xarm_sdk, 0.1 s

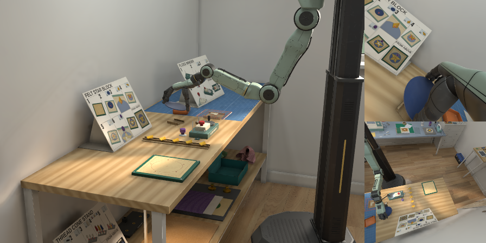R 719 -159 106, 23 -6 -97, 92 -30 23, 115, tips 19 -16 146, 27 125 149, 5 128 149, -16 122 145. Base. Camera 556 2293 746, 5 -96 -29, -100 -5 0
arm.set_servo_cartesian([718.7, -159.3, 105.8, 166.5, -1.0, 72.0])
arm.set_gripper_position(850)
arm.move_thumb(19.3, -16.0, 146.2)
arm.move_index(27.1, 125.0, 149.0)
arm.move_middle(5.1, 127.7, 149.3)
arm.move_ring(-16.0, 122.4, 145.3)
base.move(0.0, 0.0, 0.0)

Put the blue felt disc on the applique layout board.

arm.set_servo_cartesian([719.7, -159.8, 120.1, 164.7, -1.0, 72.1])
arm.set_gripper_position(800)
arm.move_thumb(19.4, -13.2, 147.6)
arm.move_index(27.1, 127.2, 147.9)
arm.move_middle(5.1, 127.9, 149.3)
arm.move_ring(-16.1, 122.4, 145.3)
